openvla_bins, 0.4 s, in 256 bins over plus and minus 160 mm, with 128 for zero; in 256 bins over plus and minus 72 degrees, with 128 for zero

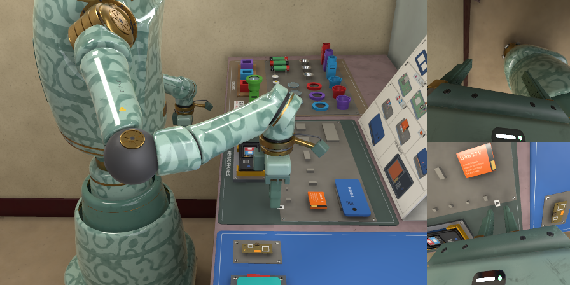R 127 115 976, 3 86 51, -5 51 -86, 22. L -97 -4 1701, 3 86 51, -3 51 -86, 110. Base. Camera 1433, -4 -86 -51

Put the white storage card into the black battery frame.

128 129 129 128 128 128 51 128 128 128 128 128 128 255 128 128 128
